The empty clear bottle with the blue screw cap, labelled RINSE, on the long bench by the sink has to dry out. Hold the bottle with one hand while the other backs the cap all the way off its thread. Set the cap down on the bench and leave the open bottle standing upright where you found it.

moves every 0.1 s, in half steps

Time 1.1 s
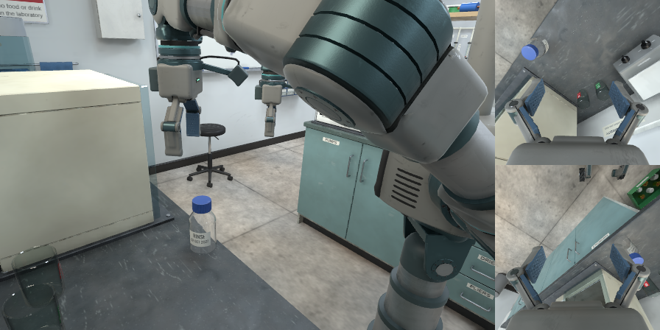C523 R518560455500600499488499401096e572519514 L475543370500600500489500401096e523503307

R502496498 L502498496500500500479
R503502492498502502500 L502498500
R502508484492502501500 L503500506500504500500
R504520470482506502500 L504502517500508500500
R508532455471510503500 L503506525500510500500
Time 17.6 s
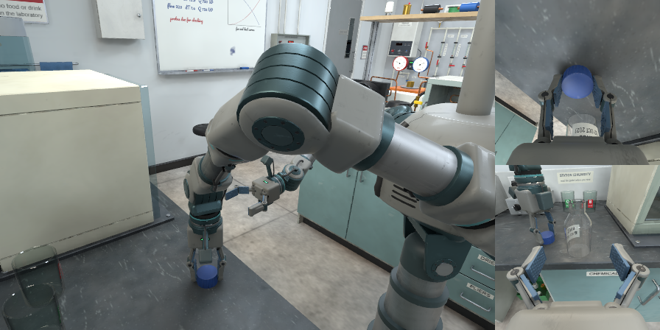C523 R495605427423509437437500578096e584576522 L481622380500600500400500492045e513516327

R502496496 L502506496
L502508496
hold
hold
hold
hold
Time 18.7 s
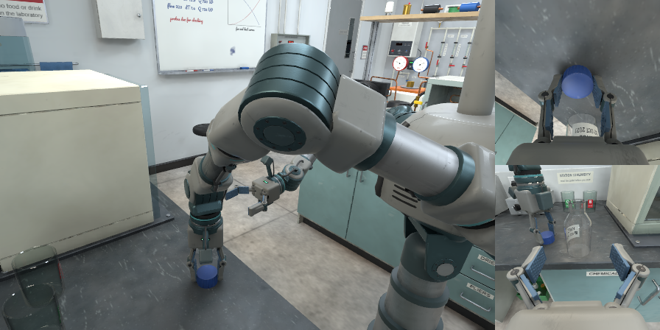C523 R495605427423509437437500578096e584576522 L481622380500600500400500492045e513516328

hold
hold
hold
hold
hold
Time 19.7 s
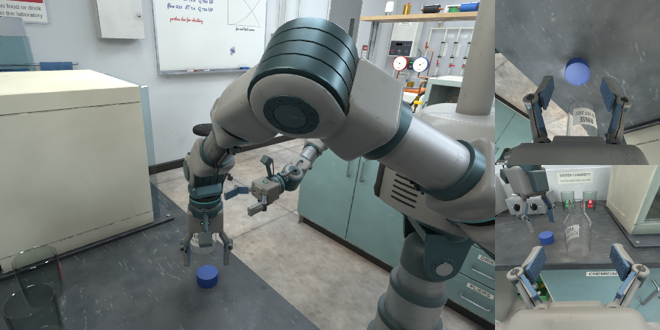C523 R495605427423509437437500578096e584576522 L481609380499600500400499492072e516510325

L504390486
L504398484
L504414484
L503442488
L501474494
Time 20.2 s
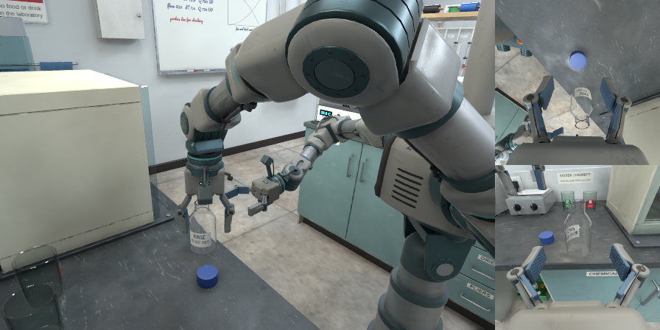C523 R495605427423509437437500578096e584576522 L482588377499600500400499492072e524499317

L500494496
hold
hold
hold
hold
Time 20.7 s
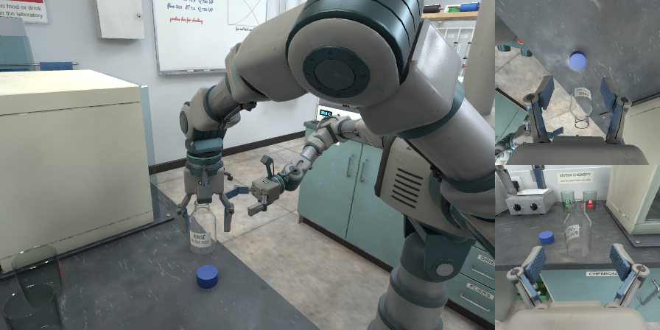C523 R495605427423509437437500578096e584576522 L482588376500600500400500492072e524499317

hold
hold
hold
hold
hold
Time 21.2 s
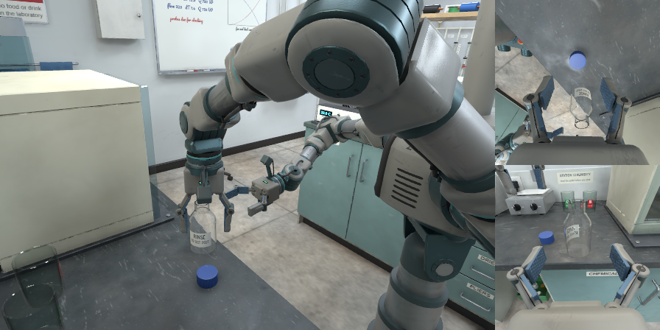C523 R495605427423509437437500578096e584576522 L482588376500600500400500492072e524499317

done
